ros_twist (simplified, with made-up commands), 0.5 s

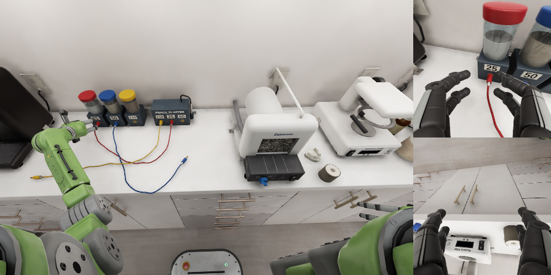R 251 -619 79, 44 -16 -88, 11 99 -13, 126, tips 18 -74 147, 18 74 147, -18 74 147, -18 -74 147. L 679 562 90, 83 18 -54, 21 -98 1, 43, tips 18 30 147, 18 -29 147, -18 -31 146, -18 31 147. Base. Camera 108 -2 676, 63 -2 -78, -3 -100 0

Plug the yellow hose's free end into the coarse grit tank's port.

right_twist: {linear: {x: 0.000, y: 0.000, z: 0.000}, angular: {x: 0.00, y: 0.00, z: 0.00}}
right_gripper: {position: 0.126}
right_thumb: {thumb_x: 0.000, thumb_y: 0.000, thumb_z: 0.000}
right_index: {index_x: 0.000, index_y: 0.000, index_z: 0.000}
right_middle: {middle_x: 0.000, middle_y: 0.000, middle_z: 0.000}
right_ring: {ring_x: 0.000, ring_y: 0.000, ring_z: 0.000}
left_twist: {linear: {x: -0.147, y: 0.076, z: 0.008}, angular: {x: -0.01, y: 0.02, z: 0.69}}
left_gripper: {position: 0.044}
left_thumb: {thumb_x: 0.000, thumb_y: 0.000, thumb_z: 0.000}
left_index: {index_x: 0.000, index_y: 0.000, index_z: 0.000}
left_middle: {middle_x: 0.000, middle_y: 0.000, middle_z: 0.000}
left_ring: {ring_x: 0.000, ring_y: 0.000, ring_z: 0.000}
cmd_vel: {linear: {x: 0.000, y: 0.000}, angular: {z: 0.000}}
